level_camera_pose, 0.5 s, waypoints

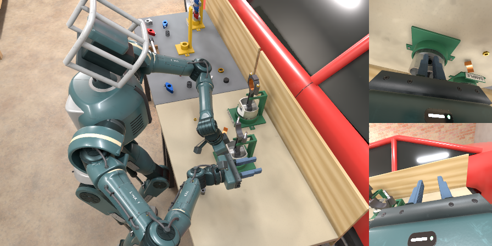R 245 913 590, 97 0 25, 25 0 -97, 36. L 177 1100 767, 42 91 4, -25 7 97, 13. Base. Camera 1170, 0 76 65, 100 0 0
R561728397597500525525500403036 L544775442542591504475507597013 B500500500

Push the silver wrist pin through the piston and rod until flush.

R562728397597500525525500403036 L538772440543590505475507597040
